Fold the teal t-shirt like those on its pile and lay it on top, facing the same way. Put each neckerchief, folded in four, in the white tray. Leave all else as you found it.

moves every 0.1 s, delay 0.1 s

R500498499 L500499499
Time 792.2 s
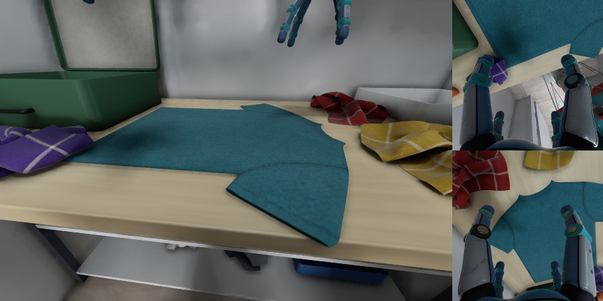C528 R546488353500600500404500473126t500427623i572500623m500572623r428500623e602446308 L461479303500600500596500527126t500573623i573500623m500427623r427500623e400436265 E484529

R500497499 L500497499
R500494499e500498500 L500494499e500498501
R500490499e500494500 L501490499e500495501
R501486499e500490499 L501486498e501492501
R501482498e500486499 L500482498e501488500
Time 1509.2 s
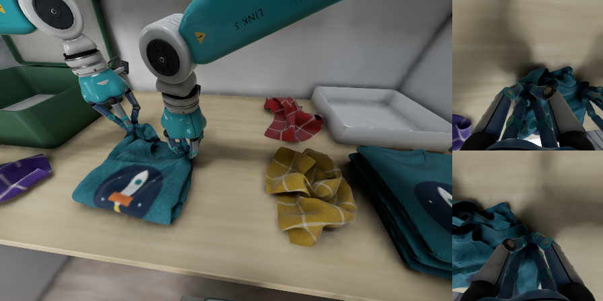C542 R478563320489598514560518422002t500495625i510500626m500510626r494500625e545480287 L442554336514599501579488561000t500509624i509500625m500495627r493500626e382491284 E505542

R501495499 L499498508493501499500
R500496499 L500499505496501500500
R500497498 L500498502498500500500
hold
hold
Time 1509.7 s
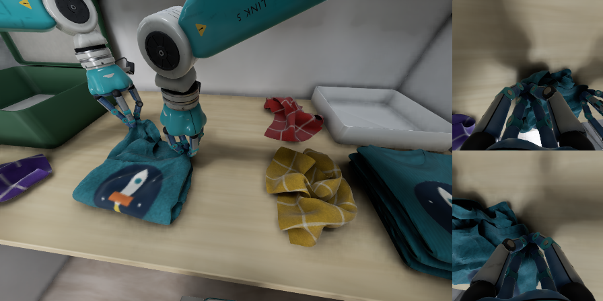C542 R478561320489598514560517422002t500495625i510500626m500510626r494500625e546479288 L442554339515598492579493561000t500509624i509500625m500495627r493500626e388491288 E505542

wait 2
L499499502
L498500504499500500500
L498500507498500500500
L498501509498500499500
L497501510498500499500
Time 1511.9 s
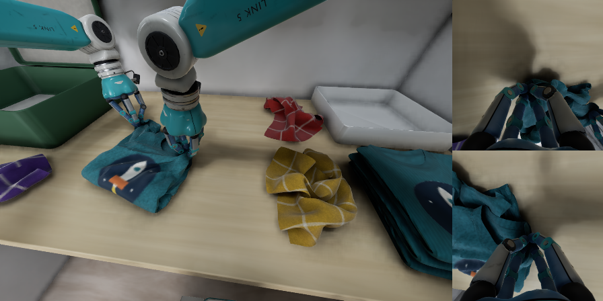C542 R478561320489598514560517422002t500495625i510500626m500510626r494500625e546479288 L435564355520596482579496561000t500509624i508500625m500495627r493500626e407494297 E505542

hold
hold
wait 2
Lt500475481i467500469m500539466r538500467
Lt500493492i487500487m500517485r515500486
Lt500511498i511500497m500491495r489500496
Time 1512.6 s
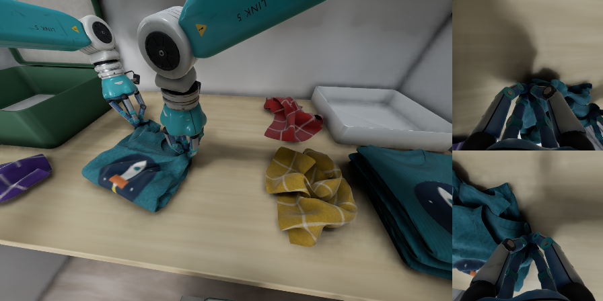C542 R478561320489598514560517422002t500495625i510500626m500510626r494500625e546479288 L435564356520596482579496561000t500509624i508500625m500495627r493500626e408494297 E505542

Lt500516499i517500499m500479498r481500498
Lt500517501i518500500m500476497r480500498
Lt500509501i512500501m500482499r487500500
Lt500502500i504500500m500493499r496500500
Li500500501m500500501
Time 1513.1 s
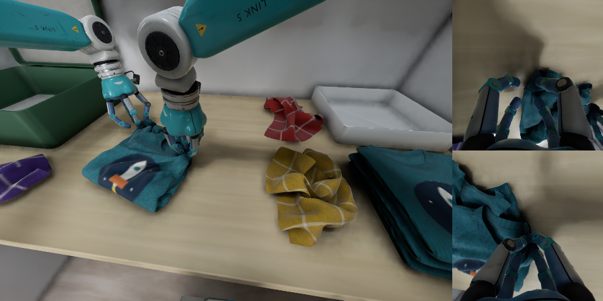C542 R478561320489598514560517422002t500495625i510500626m500510626r494500625e546479288 L434564356520596482579496561039t500526623i526500623m500474622r474500622e408494297 E505542

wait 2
Li499500500
hold
Lt500501501i502500500m500498500r499500501
L500496500i502500500
L499492501r499500500
L497488502
L496484502
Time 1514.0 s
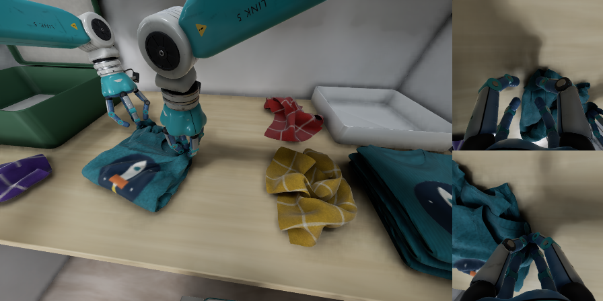C542 R478561320489598514560517422002t500495625i510500626m500510626r494500625e546479288 L434562356520596482579496561039t500527624i527500623m500473623r474500623e408493297 E505542

L497482501502501499500
L498481498504502499500
L499482493507504500500
L499482489509505500500
L499483484510506500500
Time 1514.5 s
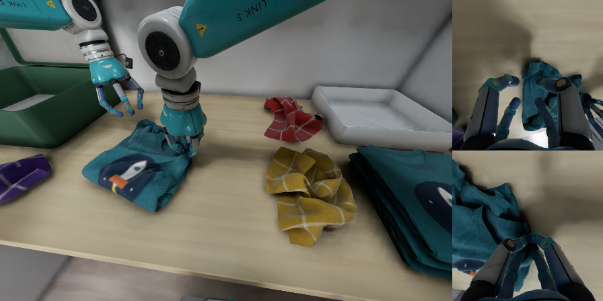C542 R478561320489598514560517422002t500495625i510500626m500510626r494500625e546479288 L433553355520597489582490557040t500527624i527500623m500473623r474500623e399490295 E505542

L500484481510506499500
L501485480510506499500
L500486480510506500500
L501488480511507500500
L501490480511508500500
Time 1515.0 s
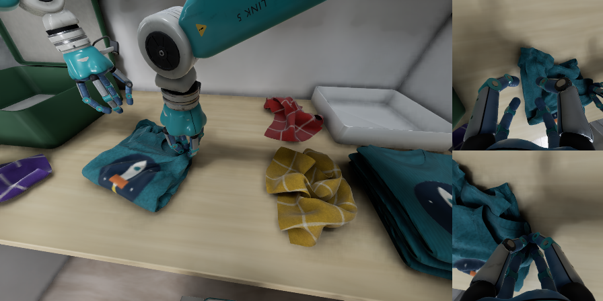C542 R478561320489598514560517422002t500495625i510500626m500510626r494500625e546479288 L433546346519598506587480545040t500527624i527500623m500473623r474500623e381486285 E505542

Rt500531474 L502492481511508501500
L503493482510507501500
L502494485508506500500
L501496488506504500500
L501498493503502500500
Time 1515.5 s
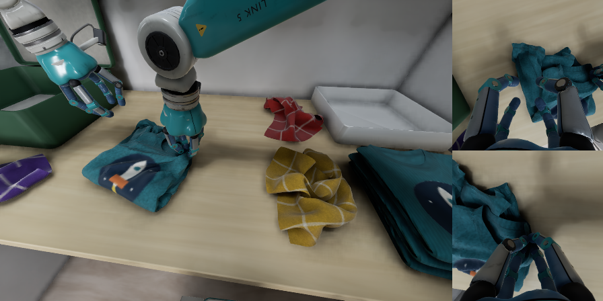C542 R478561320489598514560517422002t500495625i510500626m500510626r494500625e546479288 L434542337521595521592474528040t500527624i527500623m500473623r474500623e371484276 E505542

L501498497
hold
hold
L503500499499499500500
L507501499498498501500
L511502498496498501500
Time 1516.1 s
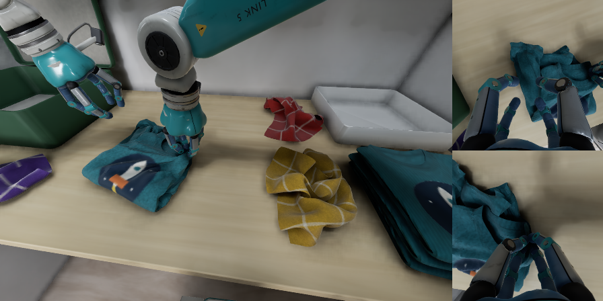C542 R478561320489598514560517422002t500495625i510500626m500510626r494500625e546479288 L435542336521595522592473528040t500527624i527500623m500473623r474500623e370484275 E505542

L514504498495497501500
L515506498494496502500
L516507498493495502500
L515508498493495501500
L513510498493495501500
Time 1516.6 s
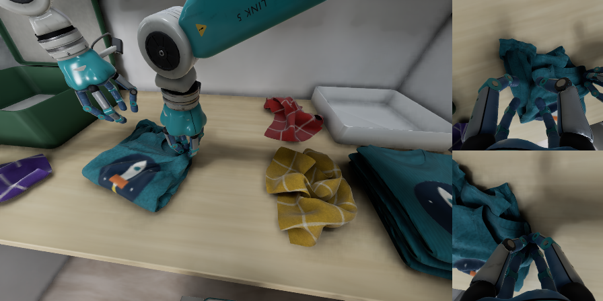C542 R478561320489598514560517422002t500495625i510500626m500510626r494500625e546479288 L442546335517598514591479536040t500527624i527500623m500473623r474500623e377487281 E505542

L511510499493495502500
L510511499494496502500
L508512499496497501500
L506513500
L505514500
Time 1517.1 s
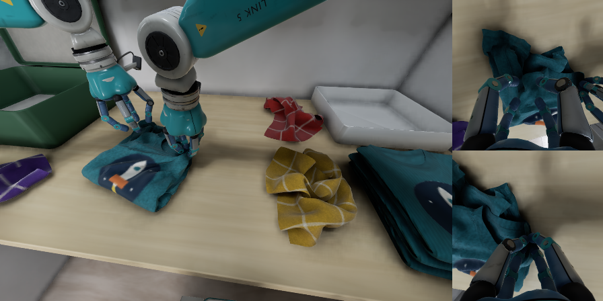C542 R478561320489598514560517422002t500495625i510500626m500510626r494500625e546479288 L448552334513599503588487546040t500527624i527500623m500473623r474500623e385491286 E505542

L504515499
L503515499
L502513499
L501509499
L501506499
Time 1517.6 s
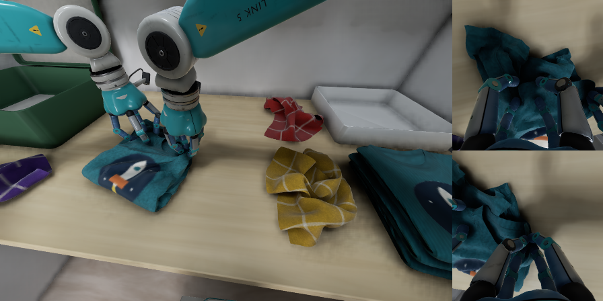C542 R478561320489598514560517422002t500495625i510500626m500510626r494500625e546479288 L450561335513599503588487546040t500527624i527500623m500473623r474500623e388496286 E505542

hold
hold
hold
Lt500494500i494500500m500506500r505500500
hold
Lt500494500m500506500r505500500
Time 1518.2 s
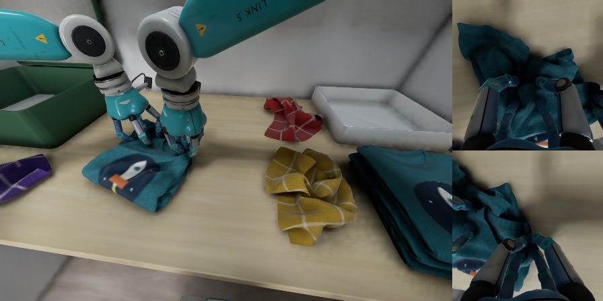C542 R478561320489598514560517422002t500494625i510500626m500510626r494500625e546479288 L450563335514599503588486546037t500525624i526500623m500474623r474500623e389497286 E505542

Lt500494500i494500500m500506500r505500500
Lt500494500i494500500m500506500r505500500
Lt500494500i494500500m500506500r505500500
Lt500494500i494500500m500506500r506500500
Lt500494499i494500499m500507499r506500499
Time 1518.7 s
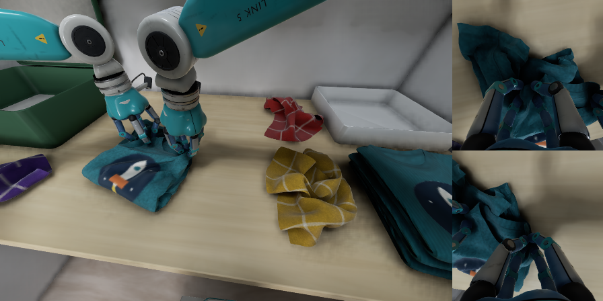C542 R478561320489598514560517422002t500494625i510500626m500510626r494500625e546479288 L450563335514599503588486546019t500515624i517500624m500483624r481500624e389497286 E505542

Lt500493499i494500499m500507499r506500499
Lt500494499i494500499m500507499r506500499
Lt500494500i494500500m500506500r506500500
Lt500494499i494500499m500507499r507500499
Lt500498499i492500499m500509499r508500499
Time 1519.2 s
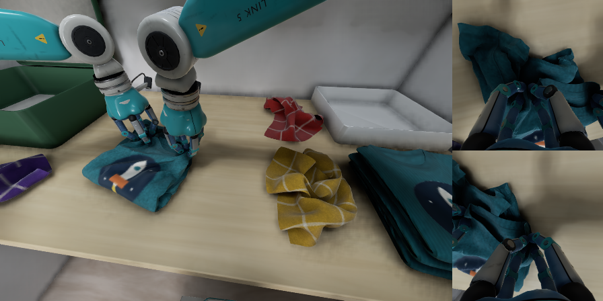C542 R478561320489598514560517422002t500494625i510500626m500510626r494500625e546479288 L450563335514599503588486546008t500509624i512500624m500488625r485500624e389497286 E505542

Li491500498m500511500r509500498
Li490500500m500505498r504500498
Lt500490495i487500493m500515491r514500493
Lt500478487i472500479m500530477r529500481
Lt500470478i462500463m500540462r539500467
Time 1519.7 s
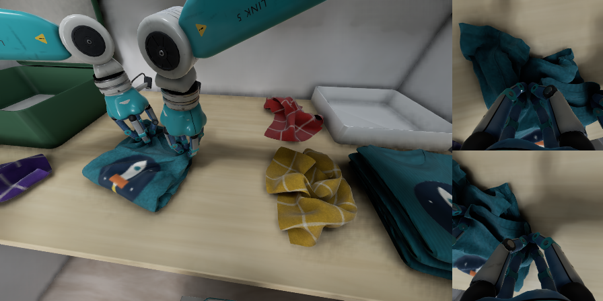C542 R478561320489598514560517422002t500494625i510500626m500510626r494500625e546479288 L450563335514599503588487546006t500510625i509500627m500491627r488500625e389497286 E505542

Lt500468476i460500460m500542458r541500463
Lr540500463
Lt500469476
hold
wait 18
R500497499 L499497498
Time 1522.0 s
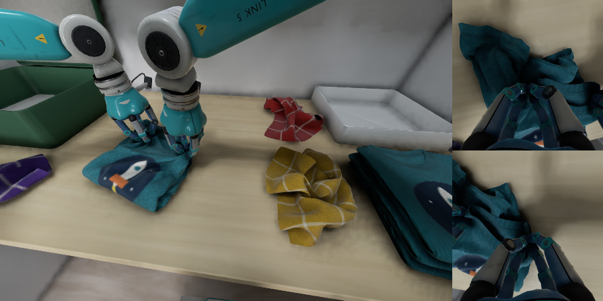C542 R478561320489598514560517422002t500495625i510500626m500510626r494500625e546479288 L450563335514599503588486546004t500509624i508500625m500492626r490500624e389497286 E505542

R501495498 L498494498
R501493498 L498491497
R501492497 L498489496
R502491497 L497488495
R502489497 L496487495
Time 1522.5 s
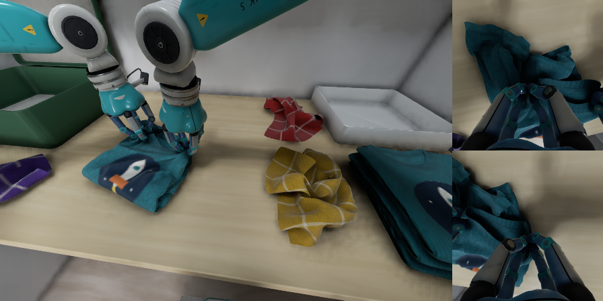C542 R479559319489598514560517422002t500495625i510500626m500510626r494500625e547477288 L449560333514599503588486546004t500509624i508500625m500492626r490500624e387495286 E505542

R502489496 L496486495
R502490496 L497486495
R502491497 L497487496
R501491497 L497489496
R501492497 L497491497
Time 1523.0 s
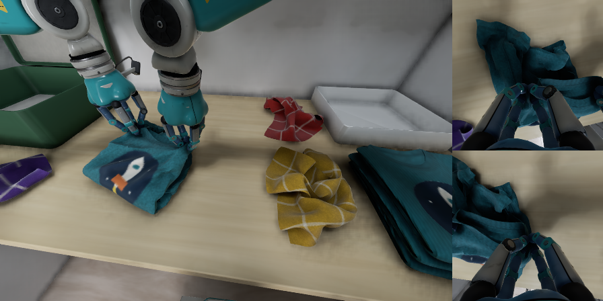C542 R480554318489598514560518422002t500495625i510500626m500510626r494500625e549473290 L447553331514599503588486546004t500509624i508500625m500492626r490500624e383492285 E505542

R501494498 L498493498
L499495499
hold
R500499499
L500499499
hold
R500496498 L500496498
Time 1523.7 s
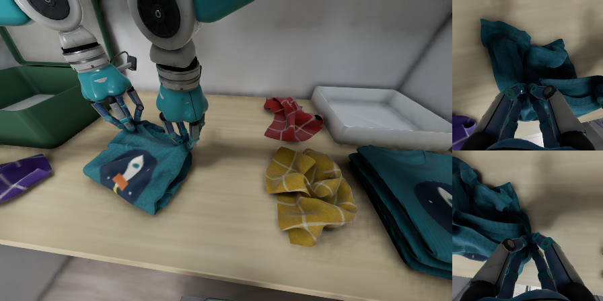C542 R480552317489598514560518422002t500495625i510500626m500510626r494500625e550472290 L446551331514599503588486546004t500509624i508500625m500492626r490500624e382490284 E505542

R499492497 L499493498500499499500
R499488497501500499500 L498489498
R499486496 L498487496500499498500
R499483496501501499500 L498485495501499498500
R498482495 L498485495501499498500
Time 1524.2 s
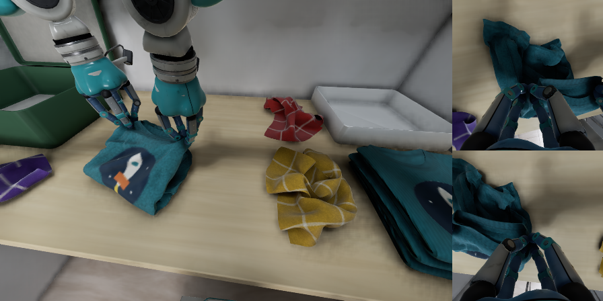C542 R479548316490598515560518422002t500495625i510500626m500510626r494500625e550469290 L446547330515599503587485547004t500509624i508500625m500492626r490500624e380488284 E505542

R497482495501500500500 L498483495501499498500
R498483494501500499500 L498483495501499497500
R498482494501500499500 L497483495501499497500
R498482494502500499500 L497484494501499498500
R498482494502500499500 L497484493501499498500
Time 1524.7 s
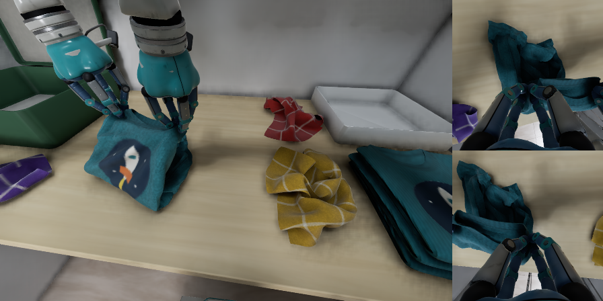C542 R478539314492598517560518422002t500495625i510500626m500510626r494500625e550462290 L445539327520598506585480548004t500509624i508500625m500492626r490500624e376485281 E505542

R497483494503500499500 L498483493502499498500
R497483493503499499500 L498483493503499499500
R497483492503499499500 L497483493504499499500
R498483493504499498500 L497483493504499499500i461500461
R497484492504499498500 L497484492503499498500
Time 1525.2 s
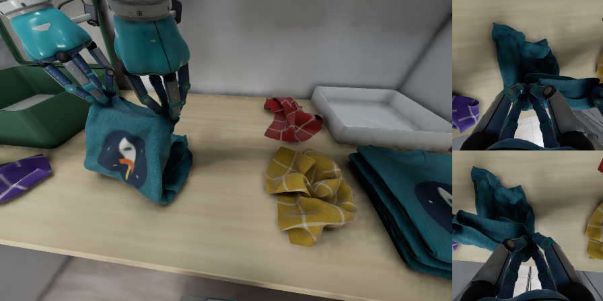C542 R477531311493597522560521423002t500495625i510500626m500510626r494500625e549455289 L443530324522597511584475548004t500509624i508500625m500492626r490500624e372480277 E505542

R496484492503499499500 L497484491503499498500
R497483492503499499500 L496484491504499499500
R498483492504499499500 L496484491504499499500
R497484491504499498500 L497484490503499499500
R497486492503500498500 L497485491503500499500r539500464
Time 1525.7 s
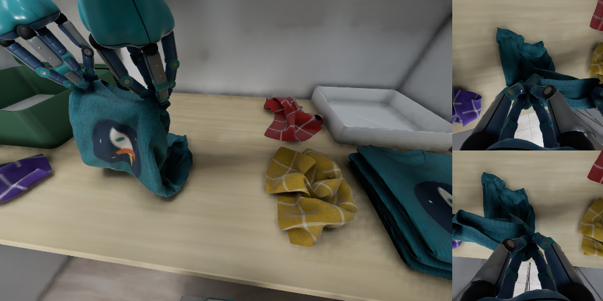C542 R475522307495596529562525426002t500495625i510500626m500510626r494500625e547448288 L442522320525595518582470548004t500509624i508500625m500492626r490500624e367475272 E505542

R497487492503500499500 L497486492503500499500
R498490494 L497489493502499499500
R499492496501499499500e500500500 L498492495
R500495497e501503501 L499496497501500499500
Re501503501 L500498499
